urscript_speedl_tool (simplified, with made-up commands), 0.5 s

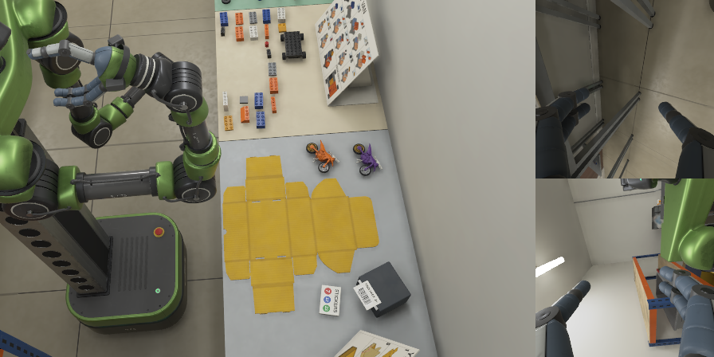R -404 724 617, -99 2 -12, 2 100 -3, 95, tips 0 -57 145, 12 55 147, -12 55 147. L -375 1686 1311, 47 87 13, -88 48 -4, 95, tips 0 56 146, 12 -56 146, -12 -56 146. Base. Camera 2419, -2 87 49, 100 3 0

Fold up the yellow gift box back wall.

right: speedl(in_tool([0.031, 0.037, -0.241, 1.29, -0.12, 0.02]), a=5)
right: rq_move(69)
right: set_thumb([0.000, 0.003, 0.000])
right: set_index([0.000, -0.003, 0.000])
right: set_middle([0.000, -0.003, 0.000])
left: speedl(in_tool([0.085, -0.097, -0.129, 0.33, 0.10, 0.44]), a=5)
left: rq_move(86)
left: set_thumb([0.000, -0.010, 0.002])
left: set_index([0.000, 0.009, 0.001])
left: set_middle([0.000, 0.009, 0.001])
set_base([0.000, 0.000, 0.000])
